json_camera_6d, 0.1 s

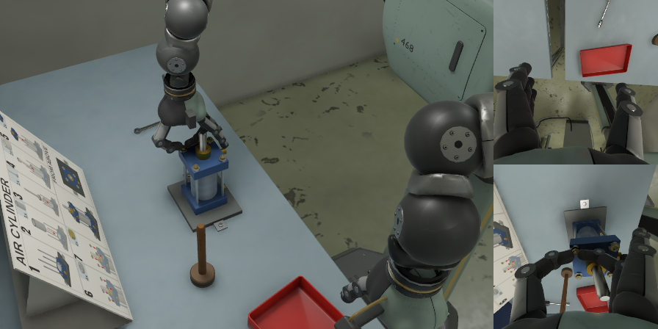R -130 -35 1195, -3 70 72, 89 -31 34, 4, tips 0 -12 129, 23 89 140, 0 10 130, -23 82 144. L 170 217 711, -3 69 72, -47 -65 60, 126, tips 0 76 145, 23 -74 147, 0 -74 147, -23 -74 147. Base. Camera 996, 4 -69 -72
{"right": {"position": [-0.130, -0.035, 1.195], "rotation": [-0.458, -0.648, 0.608, 0.889, -0.308, 0.340], "gripper": 0.004, "thumb": [0.000, -0.012, 0.129], "index": [0.023, 0.089, 0.140], "middle": [0.000, 0.010, 0.130], "ring": [-0.023, 0.082, 0.144]}, "left": {"position": [0.170, 0.217, 0.711], "rotation": [-0.880, 0.321, -0.350, -0.474, -0.647, 0.598], "gripper": 0.126, "thumb": [0.000, 0.076, 0.145], "index": [0.023, -0.074, 0.147], "middle": [0.000, -0.074, 0.147], "ring": [-0.023, -0.074, 0.147]}, "base": [0.000, 0.000, 0.000]}

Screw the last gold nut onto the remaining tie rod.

{"right": {"position": [-0.130, -0.034, 1.195], "rotation": [-0.757, -0.489, 0.434, 0.652, -0.525, 0.547], "gripper": 0.007, "thumb": [0.000, -0.014, 0.129], "index": [0.023, 0.088, 0.141], "middle": [0.000, 0.011, 0.130], "ring": [-0.023, 0.082, 0.143]}, "left": {"position": [0.170, 0.217, 0.711], "rotation": [-0.880, 0.321, -0.350, -0.474, -0.646, 0.598], "gripper": 0.126, "thumb": [0.000, 0.076, 0.145], "index": [0.023, -0.074, 0.147], "middle": [0.000, -0.074, 0.147], "ring": [-0.023, -0.074, 0.147]}, "base": [0.000, 0.000, 0.000]}
